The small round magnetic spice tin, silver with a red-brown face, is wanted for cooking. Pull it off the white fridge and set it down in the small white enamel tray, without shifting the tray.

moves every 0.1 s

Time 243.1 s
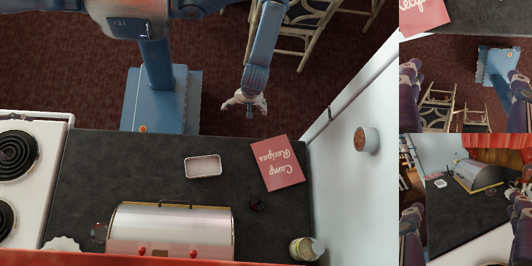C569 R345744343589518458457504410126t500425646i512574647m488574647e315689438 L536753374502600503400501507126t500575645i512426647m488426647e552672454

R499498504500501500500 L502499506501500500500t500499500i500501500m500501500
R493498504 L505495506501499499500t500488500i500512500m500512500
L506490501499500495500
L508484497498502491500t500489500i500511500m500511500
R498499503 L510480492498503488500t500493499i500511499m500511499
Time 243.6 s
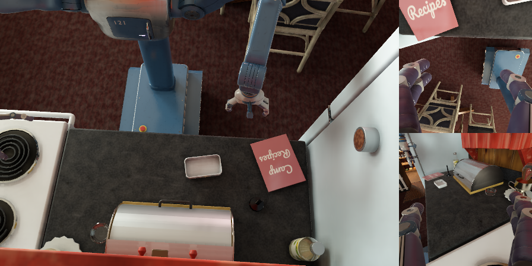C569 R343744344588519457456504410126t500425646i512574647m488574647e315689438 L539748372511599502401511509106t500562646i512439647m488439647e548667453

L512476489497503486500t500494500i500504500m500504500
L513473487496504484500t500494500i500504500m500504500
L513472487496504484500t500499500
L514472487496504483500t500498501i500508500m500508500
L514472487496503483500t500499500i500503500m500503500
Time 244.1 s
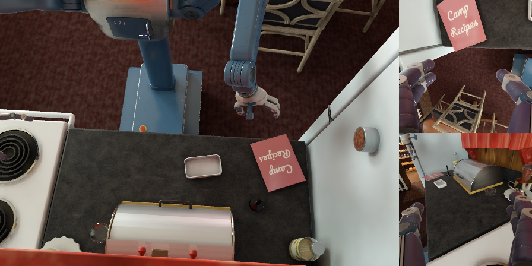C569 R343744343588519457456504410126t500425646i512574647m488574647e315689438 L547734362541591494410541514093t500557646i512447647m488447647e533656449

L514472487496503483500i500501500m500501500
L515473487497504483500t500488500i500507500m500507500
L515473487497504483500t500499500i500501500m500501500
L515473486496504483500t500495500i500505500m500505500
L515472486496504483500t500504499i500496500m500496500
